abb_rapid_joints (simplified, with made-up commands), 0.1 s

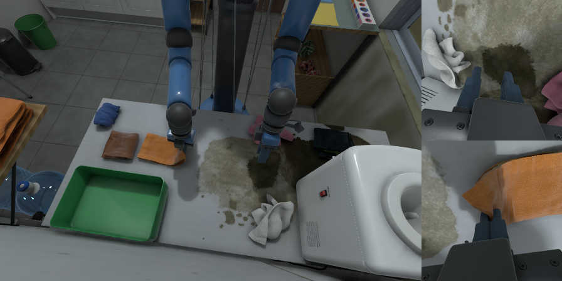R joints -12 13 81 -3 -94 15, 506 -136 831, 0 -5 -100, -6 -100 5, 5. L joints -8 4 103 -2 -86 -82, 528 161 901, 34 -1 -94, -94 1 -34, 32. Torso joints 753. Base. Camera 823 6 1540, -45 -5 -89, -14 99 2
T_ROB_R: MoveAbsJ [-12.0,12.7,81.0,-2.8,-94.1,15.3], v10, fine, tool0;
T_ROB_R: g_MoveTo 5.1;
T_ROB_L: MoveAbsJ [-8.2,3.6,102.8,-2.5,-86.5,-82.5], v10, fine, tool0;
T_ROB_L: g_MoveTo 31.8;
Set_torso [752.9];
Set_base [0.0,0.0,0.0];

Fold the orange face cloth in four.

T_ROB_R: MoveAbsJ [-7.7,11.4,85.9,-0.6,-97.1,11.1], v200, fine, tool0;
T_ROB_R: g_MoveTo 0.0;
T_ROB_L: MoveAbsJ [-8.2,3.6,102.8,-2.5,-86.4,-82.5], v10, fine, tool0;
Set_base [0.0,-0.1,0.0];
